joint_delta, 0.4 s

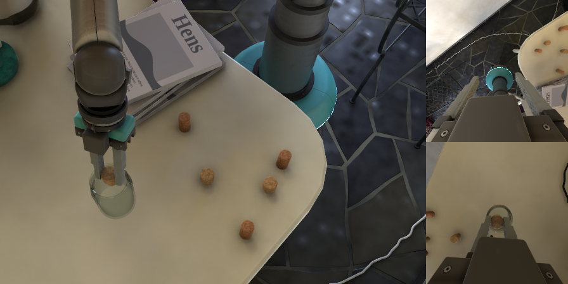R joints 90 80 -116 69 93 -53 30, 374 -578 873, 19 -15 -97, -64 -77 -1, 25. L joints 101 19 -85 91 101 -98 74, 401 -2 1087, 0 0 -100, 0 -100 0, 80. Torso joints 274. Camera 736 -559 1615, -43 20 -88, 35 93 4

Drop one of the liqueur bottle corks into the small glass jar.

R476494496492510526497520
